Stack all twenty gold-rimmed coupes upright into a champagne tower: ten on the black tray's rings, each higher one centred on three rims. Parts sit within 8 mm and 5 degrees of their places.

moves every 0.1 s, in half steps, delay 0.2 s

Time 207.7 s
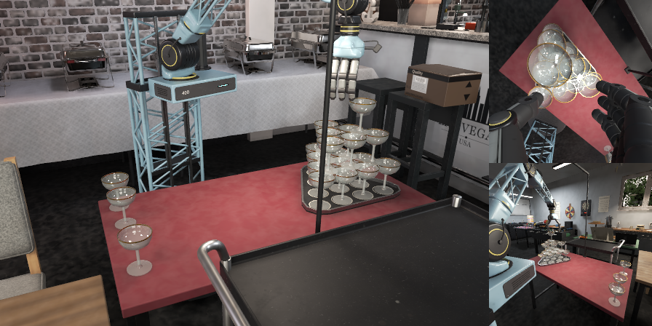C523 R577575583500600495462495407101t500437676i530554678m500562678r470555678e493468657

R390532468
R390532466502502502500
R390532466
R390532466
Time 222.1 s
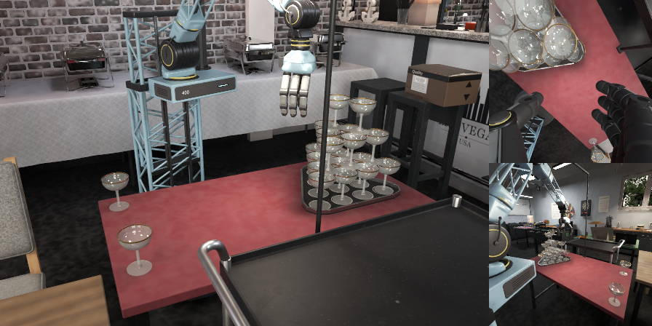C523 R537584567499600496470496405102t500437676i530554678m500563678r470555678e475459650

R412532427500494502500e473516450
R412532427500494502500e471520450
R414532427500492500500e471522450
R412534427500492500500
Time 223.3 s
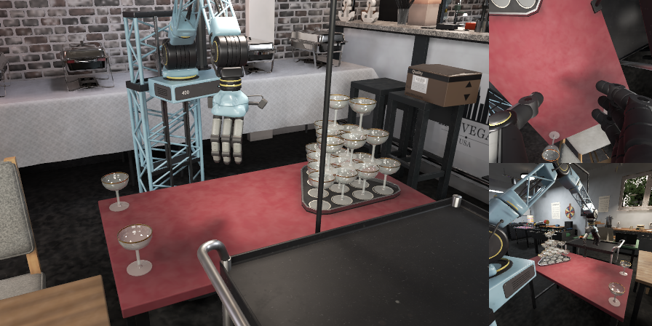C523 R484604522499600498486498401102t500437676i530554678m500563678r470555678e456475618

R414532427500492500500
R414534427500492500500
R414534427500492500500
R414532427498494500500
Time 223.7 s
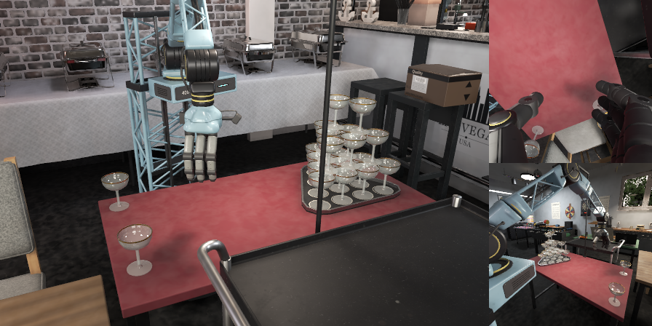C523 R466611507499600499492499400102t500437676i530554678m500563678r470555678e447485607

R414532427498494500500
R412534427500492500500
R412534427500492500500
R418534431498492500500
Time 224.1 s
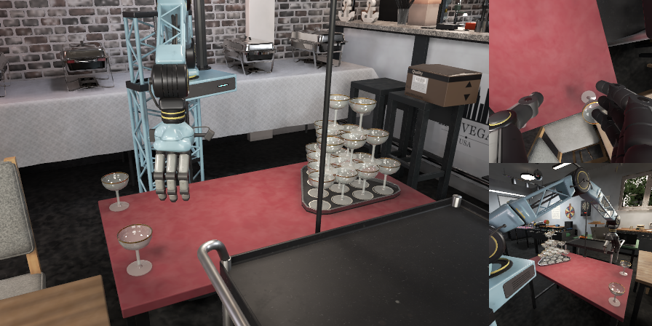C523 R449617492499600499497499400102t500437676i530554678m500563678r470555678e438498597

R425532438498492500500
R439528447498492500500
R450528457500492500500
R467524472500492500500
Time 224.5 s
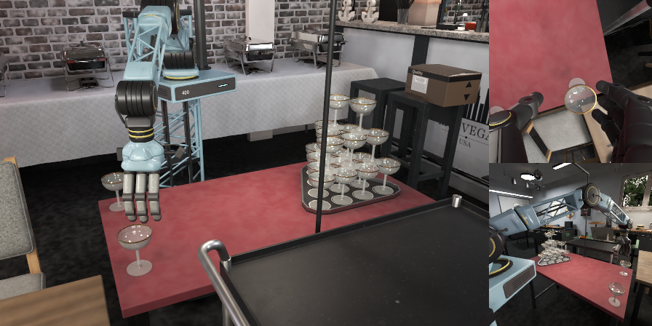C523 R432624478500600500503500400102t500437676i530554678m500563678r470555678e429516588

R481520485500494500500
R490514491498494500500
R496512496498494500500
hold
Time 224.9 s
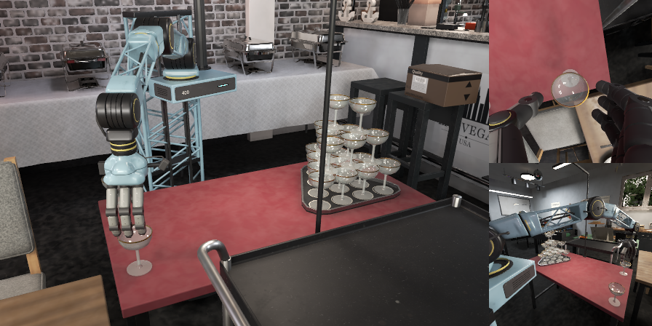C523 R424629472500600500508500400102t500437676i530554678m500563678r470555678e424530583

hold
R500498500
hold
hold
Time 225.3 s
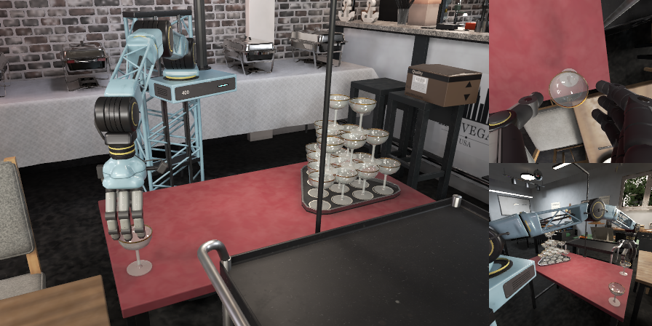C523 R424631471500600500511500401102t500437676i530554678m500563678r470555678e423531583

R502512504
R506528506
R506540504
R504542502
R500536502
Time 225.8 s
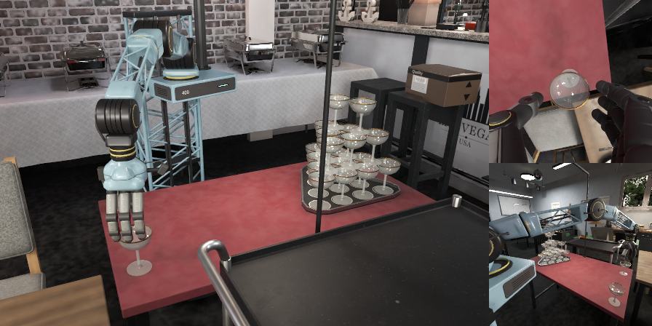C523 R424633472500600500511500401102t500437676i530554678m500563678r470555678e424531583

R500526500
R500512500
hold
hold
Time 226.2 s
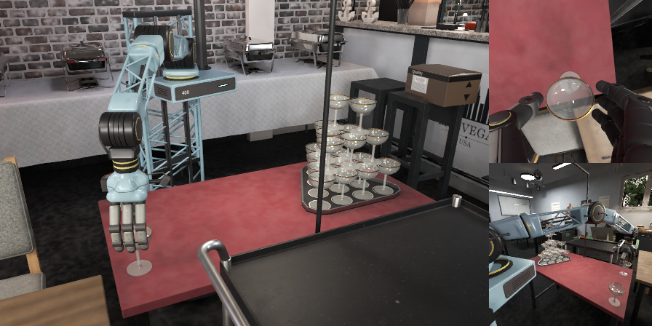C523 R425641472500600500511500401102t500437676i530554678m500563678r470555678e424535582

hold
hold
Rt500509500i500494500m500494500r500494500
hold
Rt500509500i500494500m500494500r500494500
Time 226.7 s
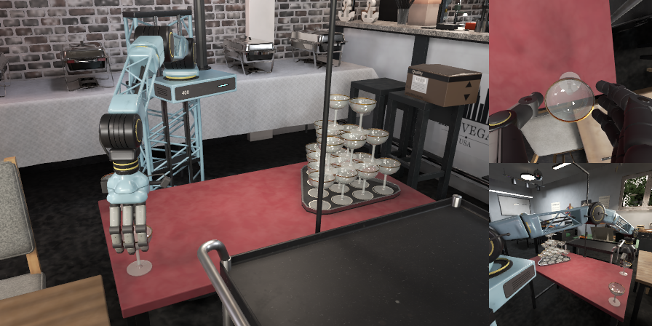C523 R425641472500600500511500401102t500437676i530554678m500562678r470554678e424535582

Rt500509500i500495500m500494500r500494500
Rt500508500i500495500m500494500r500495500
Rt500509500i500495500m500494500r500495500
Rt500509500i500495500m500494500r500495500
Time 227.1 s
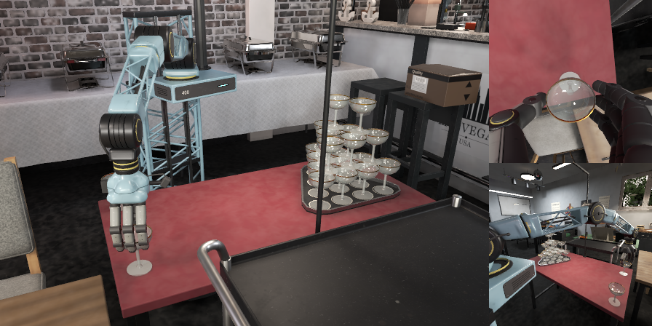C523 R425641472500600500511500401084t500447676i530547678m500555678r470547678e424535582

Rt500509499i500495500r500495500
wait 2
R500488500
R502474500
R508450504
R517434513502498500500
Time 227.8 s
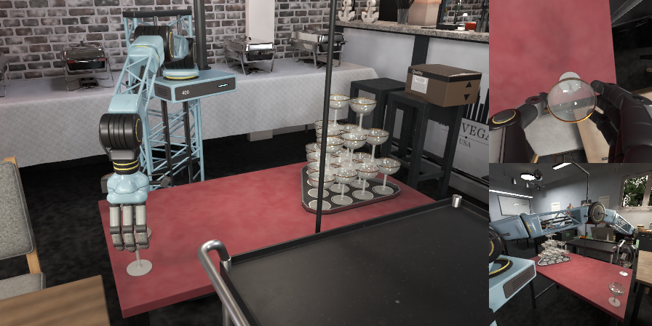C523 R425641472500600500511500401080t500450676i530544679m500554678r470544679e424535582

R540430530502494500500
R564436544500492500500
R581444557500490500500
R587452561500490500500
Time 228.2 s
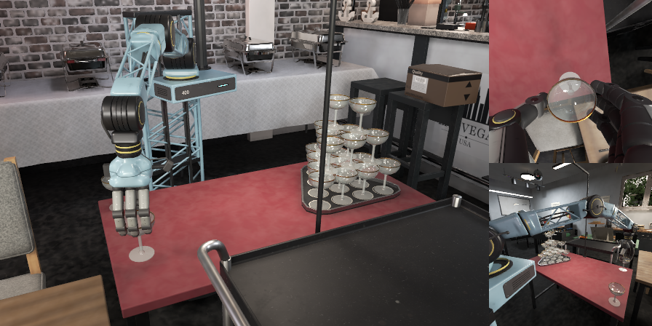C523 R428629475500600500512500401080t500450676i530544679m500554678r470544679e426525585

R589460563502490500500e536420538
R591462563502492500500e536430538
R591462563502490500500
R591464563502490500500
